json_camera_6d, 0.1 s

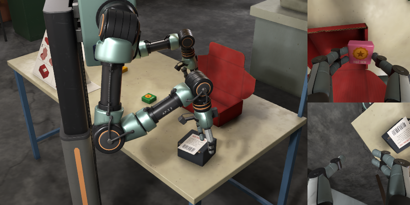R 184 137 1345, 19 82 54, -15 -51 84, 60, tips 0 -39 145, 12 38 146, -12 38 146. L 184 -98 1897, 17 78 60, -54 -43 72, 50, tips 0 38 145, 12 -30 146, -12 -30 146. Base. Camera 1048, -3 -85 -52
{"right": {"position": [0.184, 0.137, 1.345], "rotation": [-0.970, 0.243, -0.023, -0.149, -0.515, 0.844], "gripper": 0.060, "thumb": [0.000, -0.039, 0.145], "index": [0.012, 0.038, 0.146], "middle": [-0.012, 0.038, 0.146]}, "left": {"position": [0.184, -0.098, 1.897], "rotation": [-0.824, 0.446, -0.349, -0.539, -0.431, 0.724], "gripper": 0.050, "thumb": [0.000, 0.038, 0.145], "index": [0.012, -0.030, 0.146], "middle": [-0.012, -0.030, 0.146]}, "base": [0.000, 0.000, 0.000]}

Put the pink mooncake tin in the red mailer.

{"right": {"position": [0.184, 0.136, 1.345], "rotation": [-0.970, 0.243, -0.023, -0.149, -0.513, 0.845], "gripper": 0.059, "thumb": [0.000, -0.038, 0.145], "index": [0.012, 0.038, 0.146], "middle": [-0.012, 0.038, 0.146]}, "left": {"position": [0.184, -0.099, 1.897], "rotation": [-0.824, 0.446, -0.348, -0.539, -0.430, 0.725], "gripper": 0.036, "thumb": [0.000, 0.020, 0.142], "index": [0.012, -0.016, 0.143], "middle": [-0.012, -0.016, 0.143]}, "base": [-0.017, 0.006, -0.109]}
